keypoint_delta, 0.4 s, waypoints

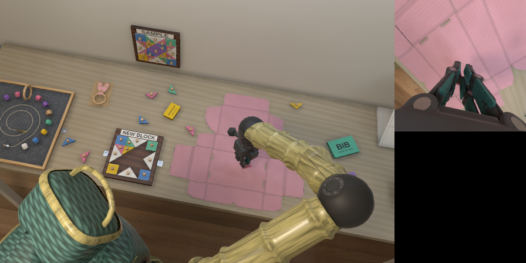R 215 1358 611, 1 100 0, 86 -1 51, 10. Base. Camera 2251, 3 88 47, 100 -3 0

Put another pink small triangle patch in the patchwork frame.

R346499507505500495486501504 B500500500
